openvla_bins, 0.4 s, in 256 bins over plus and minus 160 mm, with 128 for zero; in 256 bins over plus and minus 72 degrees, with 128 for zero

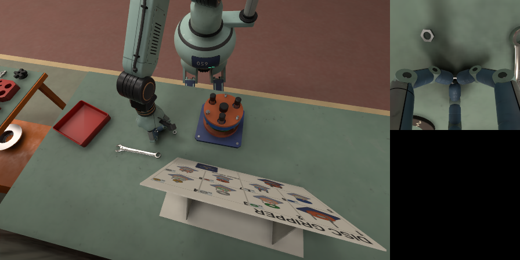R -146 7 695, 2 47 88, -87 45 -22, 8, tips 0 -12 132, 11 6 131, -11 6 131. Base. Camera 614, -2 -48 -88

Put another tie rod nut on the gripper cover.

127 107 90 128 128 128 0 128 128 128 128 128 128 128 128 128 128 128 128
